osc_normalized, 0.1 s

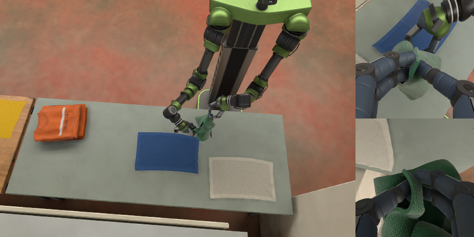R 576 -293 1023, 0 71 -71, -93 -25 -25, 0, tips 0 -6 141, 12 8 144, -12 8 144. L 532 -217 1218, 38 -56 -73, -82 -58 2, 0, tips 0 7 142, 12 -7 143, -12 -9 145. Base. Camera 1185 -385 2599, -40 -2 -91, -8 100 2

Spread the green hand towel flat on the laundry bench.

[0.001, -0.009, 0.059, -0.067, -0.074, 0.032, 1.00, 0.000, 0.000, 0.000, 0.000, 0.000, 0.000, 0.000, 0.000, 0.000, 0.006, 0.043, 0.024, 0.009, -0.021, 0.031, 1.00, 0.000, 0.000, 0.000, 0.000, 0.000, 0.000, 0.000, 0.000, 0.000, 0.000, 0.000, 0.000]
